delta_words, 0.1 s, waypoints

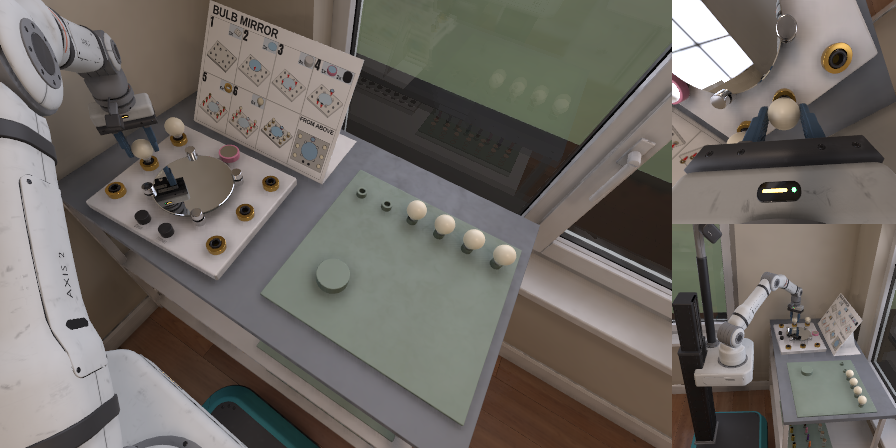R -397 589 586, 0 100 1, -90 0 -43, 44. Base. Camera 671, 7 82 56, 100 -8 0

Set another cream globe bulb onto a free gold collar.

R right 1 down 3 cw 40 tipleft 1 close 10 B500500500
